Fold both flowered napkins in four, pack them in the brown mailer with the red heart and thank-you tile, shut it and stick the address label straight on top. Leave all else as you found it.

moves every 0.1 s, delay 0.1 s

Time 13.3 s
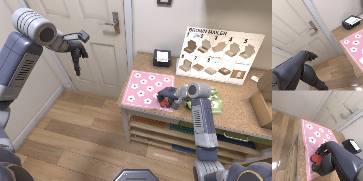C550 R541648345499600501435499576037t516524624i521573625m504579625r488573622l473574609e563630258 L443587360500600500498500400096t515512623i521394624m504394625r487393622l472396602e393580291 E500551

R500499499
R500494499
R500487499t499507499i499497500m500496499
R501478499t499504500i500499500m500497499
R502470499t499502500i499500500m500498499
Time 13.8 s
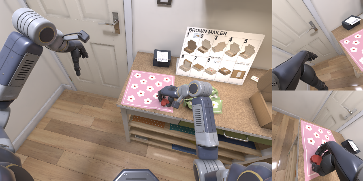C550 R541644345499600500435499576035t516524624i521571625m504577626r487570622l473572609e564630259 L443587360500600500498500400096t515512623i521394624m504394625r487393622l472396602e393580291 E500551

R507461499500505500500t499501500i500501500
R516457497500511500500t499501500
R531467495500514500500t499500500m500499500
R546482494500515500500
R552492493500514500500t499500500i500501500
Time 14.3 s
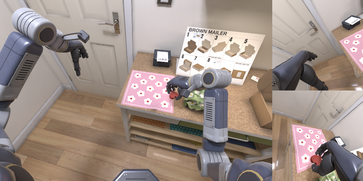C550 R552625344499600501448499586037t515522624i521572625m504577625r487570622l473572609e568627267 L443587360500600500498500400096t515512623i521394624m504394625r487393622l472396602e394580291 E500551

R553497493500514500500
R553499494500514500500
R554499494500514499500
R554498493500514499500
R553498493500514500500t501500500
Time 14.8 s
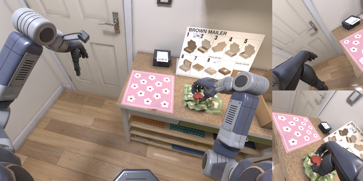C550 R581624340500600501473499596038t515522624i521572625m504576625r487570622l473572609e572626264 L443587360500600500498500400096t515512623i521394624m504394625r487393622l472396602e393580291 E500551

R553497494500513500500e516495500
R553497494500514500500
R553498493500514499500t500501500m500499500r500499500l500499500
R553499493500514499500
R553500494500514500500
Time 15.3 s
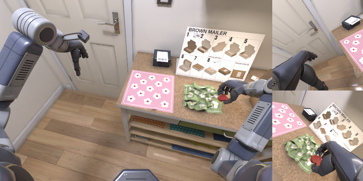C550 R610623336500600501500499600038t516521625i521572625m504576625r487569622l473571609e579624264 L443587360500600500498500400096t515512623i521394624m504394625r487393622l472396602e393580291 E500551

R551504494500514500500
R547516494500514499500
R541528495500514499500
R533538497500514499500
R525542498500513499500
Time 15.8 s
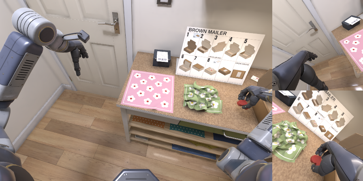C550 R636632333500600501526499596038t516521625i521572625m504576625r487569622l473571609e584621264 L443587360500600500498500400096t515512623i521394624m504394625r487393622l472396602e393580292 E500551

R513535499500508499500
R503525500
R499515500
R499509499501500500500
R499504499t499499500i500502500m500501500r500503500l500503500
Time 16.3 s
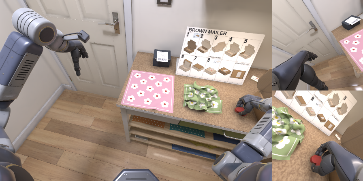C550 R642647332500600501536499593038t516521625i521572625m504576625r487569622l473571609e581624261 L443587360500600500498500400096t515512623i521394624m504394625r487393622l472396602e393580291 E500551

Rt499494500i500506500m500503500r500507500l500509500
Rt499492500i500508500m500505500r500510500l500510500
Rt500493500r500510500l500509500
Rl500505500
hold
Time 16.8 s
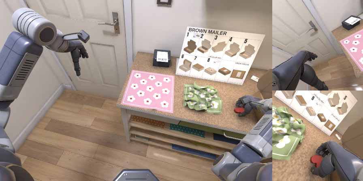C550 R642648332500600501536499593052t515514625i521580625m504581625r487580622l472582610e580625261 L443587360500600500498500400096t515512623i521394624m504394625r487393622l472396602e393580291 E500551

Ri500501500
Rt500497500i500503500m500503500r500503500l500503500
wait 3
R500498499
R500491499
R499480499
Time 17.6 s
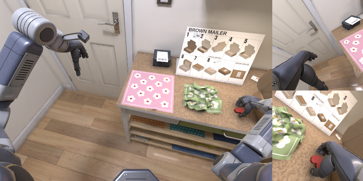C550 R642648332500600501536499593058t515510625i521583625m504584625r487584622l472586610e580625261 L443587360500600500498500400096t515512623i521394624m504394625r487393622l472396602e393580292 E500551

R494466496
R489458493
R491471494
R497489497
R500499499
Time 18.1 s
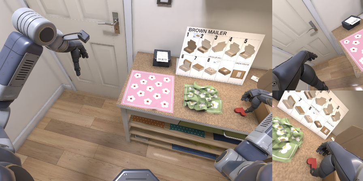C550 R639633331501600502536498593058t515510625i521583625m504584625r487584622l472586610e583623263 L443587360500600500498500400096t515512623i521394624m504394625r487393622l472396602e393580292 E500551

hold
hold
hold
L500499499
L504499500501501500500e504504503
L512498502503503499500e511511507
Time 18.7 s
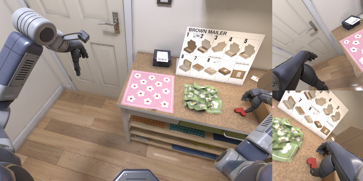C550 R639632331500600501536499593058t515510625i521583625m504584625r487584622l472586610e583623263 L443587360500600500498500400096t515512623i521394624m504394625r487393622l472396602e393580292 E500551

L521498504504506498500e519518511
L527499505505507498500e527523514
L532500505505507498500e534528514
L535503503505508497500e541532512
L535508500504507497500e546536507
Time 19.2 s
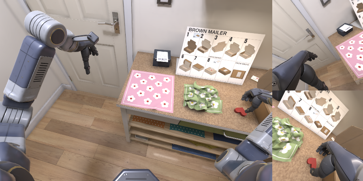C550 R639632331500600501536499593058t515510625i521583625m504584625r487584622l472586610e583623263 L455587362504600507488507401096t515512623i521394624m504394625r487393622l472396602e405591297 E500551

L533514498503506497500e550537502
L530521495501505498500e551536495
L526527490498504500500e549533488
L521532487496503502500e545530483
L516535484495502503500e540527479
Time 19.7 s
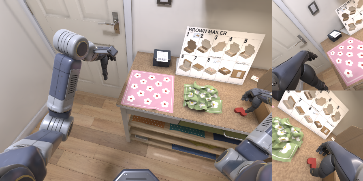C550 R638632331500600501536499593058t515510625i521583625m504584625r487584622l472586610e583622263 L472594361509599509478511403096t515512623i521394624m504394625r487393622l472396602e432610296 E500551

L511536482494501504500e533523477
L507533482494501504500e526518477
L504528483494501504500e519514480
L501522486495500504500e513509484
L499514491497500503500e508505490
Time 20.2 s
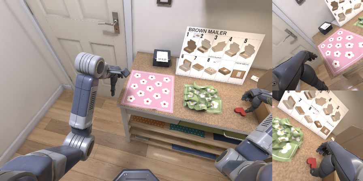C550 R638632331500600501536499593058t515510625i521583625m504584625r487584622l472586610e583623263 L479613352503600499474499403096t515512623i521394624m504394625r487393622l472396602e448622283 E500551

L499506495
hold
hold
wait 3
L498499499
hold
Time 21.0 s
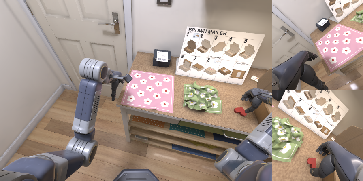C550 R638632331500600501536499593058t515510625i521583625m504584625r487584622l472586610e583623263 L479619349499600495474495404096t515512623i521394624m504394625r487393622l472396602e450624280 E500551

hold
R496498499t500501500i500499500m500499500r500499500 Lt500499500i500501500m500501500r500501500
R481493500500498500500t500509500i500491500m500491500r500491500l500492500 L500503499t500491501i500509501m500509500r500509500l500507504
R465488502499496500500t500503500i500498500m500499500r500494500l500494500 L502507500t500489501i500513501m500512500r500512500l500509505
R457486503499495500500t500507499i500497500m500498499r500494500l500494499 L502509500t500485501i500514501m500512500r500512500l500509504
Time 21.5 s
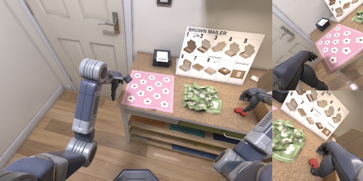C550 R633630331500600501534499594050t515514625i521579625m504579626r487580622l472582610e581623263 L479620349499600495474495404092t515507624i521400625m504399625r488398622l472399604e450624280 E500551

R456486503499495500500t500504500i500495500m500495500r500495500 L502509501t500487500i500512500m500512500r500512500l501510504
R456488502499495500500i500495500m500495500l500496500 L503509501t500487500i500511500m500512500r500512500l501508503
R456490501499495500500t500503500i500495500m500495500l500496500e492504497 L503510500t500487500i500511500m500512500r500512500l500513502
R456493500499495501500t500501500i500499500m500499500 L503509500t500487500i500512500m500512500r500512500l500513500
R456495499499495501500t500506499i500497500m500498500 L503508501t500494500i500506500r500508500l500507499
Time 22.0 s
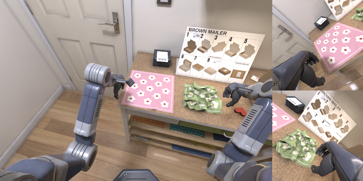C550 R612624333501600499526500597041t515519625i521574625m504575625r487574622l472576609e576626262 L480625350499600495474495404057t515489624i521418626m504416625r488416622l473413610e450625277 E500551

R455498499499495500500t500501500i500499500m500499500 L503509501t500491499i500505499m500503499r500506500l500504499
R455500499499496500500t500505499i500497499m500498499 L502510501t499500500i500503500m500503500l500503500
R456500499499495501500t500499500i501500500m500498500 L502509501t500498500i500503500m500504500r500503500l500504500
R456501498499495501500i500501500 L503508500t501487498i500508499m500505500
R456501498499495500500i500501501 L503509500t500499500i500501500m500502500
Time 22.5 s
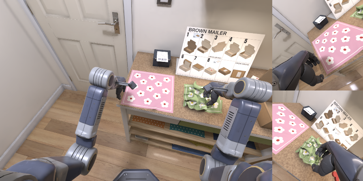C550 R585624334500600497516502599034t515523624i521571625m504573625r487573622l472575609e569628260 L483630351499600495474495404038t515480624i521427625m504426625r488426622l473425609e450626274 E500551

R456501498499495500500 L503509501t501490498i500505499m500503499r500501500
R456504499499495501500 L503509501t499506501i500497501m500500501
R457508500499495501500 L503509501t500505501
R460515503500495500500 L502509501500500501500m500499500
R464522505500496500500 L502508501
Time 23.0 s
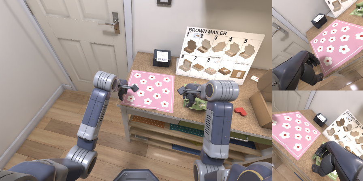C550 R561627334500600496507504600035t515522624i521572626m504572625r487573622l472575609e563630258 L485636352499600495474495404034t515477624i521429626m504428626r488427622l472425609e450627272 E500551

R469529507499496501500 L503509500t500501500
R476531508499495501500 L503509500
R486520505500497500500 L502505500
hold
hold
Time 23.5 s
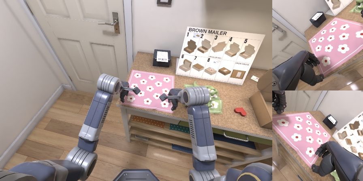C550 R548640338500600494500506600035t515522624i521572626m504572625r487573622l472575609e559632253 L486640352498600495474494404036t515479624i521428626m504428625r488427622l472425609e450628271 E500551

hold
hold
hold
R500511497 L499510497
R499521495 L499521495
R499520495 L499520496
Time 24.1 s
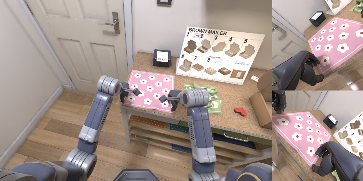C550 R548642338500600495500505600035t515522624i521572626m504572625r487573622l472575609e558632251 L486641352498600495474494404036t515479624i521428626m504428625r488427622l472425609e450628270 E500551

R499513496 L499513497
R498506490 L498507493
R496502483 L496502487
R495499479 L496499483
R495499479502500500500 L496499483502500499500
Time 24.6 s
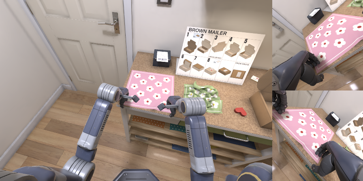C550 R547648332500600495500505600035t515522624i521572626m504572625r487573622l472575609e554633242 L484648347498600495474495404036t515479624i521428626m504428625r488427622l473425609e449630263 E500551

R496503484511500501500 L497503488511500497500
R498506491521500501500 L498506492521500495500
R499506493526500500500 L498506493525500494500
R499506494527500500500i500498499r500496499l500497500e472476442 L498506494526500494500t500499500i500501500m500499501r500502500l500502500
R499506497527499501500t500504500i500496499m500499500r500493499l500493500 L499506496526500494500t500495499i500504499m500501500r500506500l500506500
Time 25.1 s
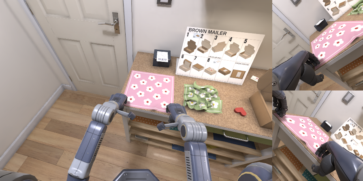C550 R545650327500596526500474596035t515522624i521572626m504572625r487573622l472575609e543628217 L483650344506596525475526407036t515479624i521428626m504428625r488427622l472425609e445633242 E500551

R500507498527500501500t500502500i500498500m500497500r500497500l500498500 L499507498526500494500t500497500i500503500m500503500r500503500l500503500
R501507498527501501500t500504500i500498500m500499500r500496500l500496500 L499507500526500493500t500497500i500503500m500501500r500505500l500505500
R502506499527501500500t500500501i500500501m500498500r500502500l500502500 L500506499526500493500t500492498i500505499m500502499
R503506500527501500500t500505499i500497499r500496500l500496500 L502506498526501494500t500501500i500499500m500501500r500499500l500498500
R501505500525501501500t500502500i500498500m500497500r500499500l501500500 L502506499524501494500t500499500i500501500m500504500r500499500l500499500
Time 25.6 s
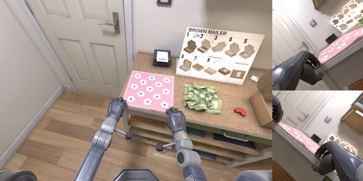C550 R546653328500572570499430572030t515525625i521569626m504570625r487568621l472570609e551619199 L483653345518572567481569431026t515472623i521433625m504430625r488434622l472432609e445629220 E500551

R499502499516500501500t500504499i500497499m500499499r500495500l500496500 L500503499515500496500t500500501i500501500m500500501r500503500l500503500
R498498499t500506499i500496500m500498500l500497500 L499499499t500499501i500503500m500502500r500503500l500504500
R497496499 L499497499501500500500t500499500i500502500m500501500r500505500l500505500
R498496498t500505499m500499500l500498500 L499497498t500493498i500504499m500503499r500504500l500503500
R499497498t500505499i500497499m500498499r500498500l500498500 L499497498t500496500i500504500m500505500r500502500
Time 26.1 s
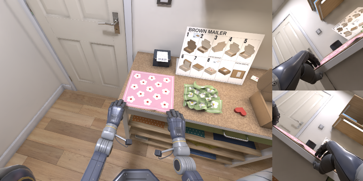C550 R545653328500557582500418557018t515532623i521564625m504567625r487563621l472566609e561620200 L484653344521558579485582444024t515472624i521434625m504432625r488436622l472434609e451628217 E500551

R499497498t500499501i500496500m500495500r500497500l500496500 L499497498i500504500r500503500l500503500
R499497498t500499502m500496501r500497500l500497500 L499497498t500499501m500504500
R499497498t500499502i500498501m500493501r500495500l500496500 L500497498t500497500i500504500m500505500r500504500l500504500
R499497498t500502500i500496500 L500497498t500496500i500504500r500503500
R499497498t500505500i500496500m500494500r500495500l500495500 L500497498t500496500i500504500m500504500r500505500l500505500
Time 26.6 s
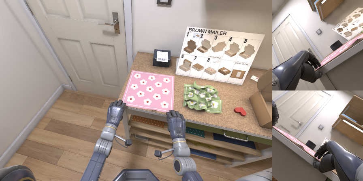C550 R545652327500557582500418557013t515533625i521561625m504561626r487559622l472561609e560619199 L483652343521558579485582444012t515467624i521440625m504439625r488441622l472439609e451627216 E500551

R499497498t500505500i500495500m500494500r500495500l500495500 L499497498t500496500i500505500m500505500r500505500l500505500
R499498498i500496500m500494499r500495500l500495500 L499497498t500496500i500505500m500505500r500505500l501505500
R499499498t500504500i500495500m500494499r500496500l501496500 Lt500496500i500505500m500505500r500505500l501505500
Rt500505500i500495500m500496500 Lt500496500i500505500m500505500
Rt500503500i500498500m499500500 Lt500496500m500504500l500502500
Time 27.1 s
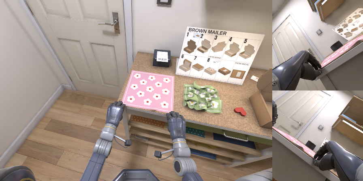C550 R544651327500557582500418557000t515539625i521554626m504552625r487552622l472554609e560618198 L483650343521558579484582444000t515461624i521447625m504446625r488448622l473446609e450627215 E500551

Rt500506498i500497499m500499500r500496500l500496500 Lt500498499i500502499m500501499
Rt500507497m500499499l500496500 Lt500491497i500506498m500502499
Rt501508497i499495498m500497499r500498500l500499500 Lm500502499
Rt500503499i499497499r500498500l500498500 Lt500495499i500504499m500501500
Rm500498500
hold
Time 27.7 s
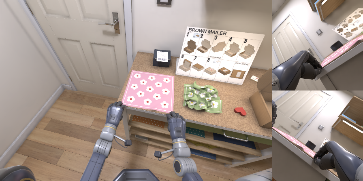C550 R544651327500557582500418557000t515543624i521553626m504551625r487549622l473551609e560618198 L483651343521558579485582444000t515458624i522449626m504450625r488449622l472447609e451627215 E500551

R499501500t501503499r501498499 L501500500
hold
hold
hold
R500498499497500500500t501503499m500499499r500500499l500501500 L500496499498500500500t501497499i499503499r500499500l500499500
R500494499493500500500t501500500i500500499m500502500r500504500l500504500 L500492499494500501500t500500499i499500499m500498500r500497500l500497500
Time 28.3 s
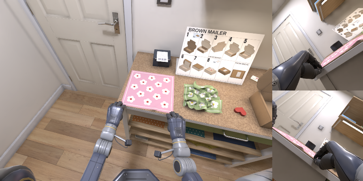C550 R544650327500558582500418558000t515542624i521553626m504551626r488548622l472549609e560618198 L483651343521558579484581444000t515458624i522449626m504450625r488449622l472447609e451627215 E500551

R501489502486500500500t500493500i500506500m500508500r500507499l499513501 L500489502487500503500t500507500i500493500m500492501r500492500l500494500
R501486506481500500500t500495500i500504500m500506500r500509500l500509500 L500487505481500505500t500503500i500496499m500495500r500495500l500495500
R500487509479499500500t500489500i500509500m500510500r500509500l500510500 L500487508479500506500t500510500i500489500m500489500r500491500l499490500
R501490512478499499500r500510501l501506499e451512525 L502490509478500505500t500507500i500492500r500493500l500492500
R503493514477500499500t500492500i500507500m500507500r500509501l500507500e468518540 L504494511477500505500t500508500i500492500m500493500r500492500l500492500
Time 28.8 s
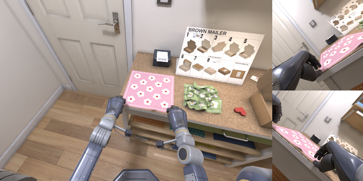C550 R545646329499580560500440580010t515534624i521559625m504560625r488558621l472561610e544619199 L484645345515580558479560423010t515465624i521441625m504440625r488441622l472438609e442629222 E500551

R506495516474500500500t500495500i500506500m500505500r500508500l500507500 L505496513475500507500t500506500i500495500m500495500r500494500l501495500
R507498516473500500500t500494500i500507500m500506500r500507500l500508500 L505498513474500507500t500507500i500494500m500494500r500493500l500493500
R506500515474500499500m500505500r500505500 L504499512474500506500l500495500
R504502511475500499500t500494500i500506500m500506500r500506500l500506500 L502501510475500506500t500506500i500494500m500494500r500494500l500494500
R503504507475500499500 L501504506477500506500
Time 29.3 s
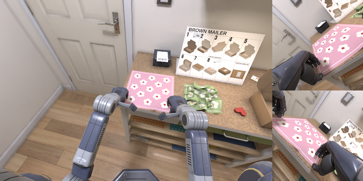C550 R547645336500599516500484599029t515525624i521569625m504569625r488569622l472572609e546632228 L485644350504599515474516405029t514475624i521431625m504431625r488430622l472429609e448633250 E500551

R501506503481500500500 L500507502483500505500
R500509500492500500500 L500509499
R498508493 L499508495498500501500
R496503485 L497504489
R495502481 L496501485
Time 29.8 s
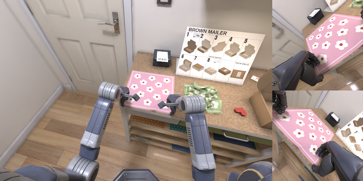C550 R548648335500600495500505600036t515522624i521573625m504572625r488573622l472575609e557633244 L485648350498600495474495404036t514478624i521427625m504428625r488427622l473426609e452630264 E500551

R495502480 L496501485
R496504483505500500500i501498500 L496503487506500498500
R497506488516500501500m501500500 L497506490516500496500
R497508490523499501500i501497500 L498508491523500495500i500502500
R497509491526499500500 L498509492525500494500i499503500
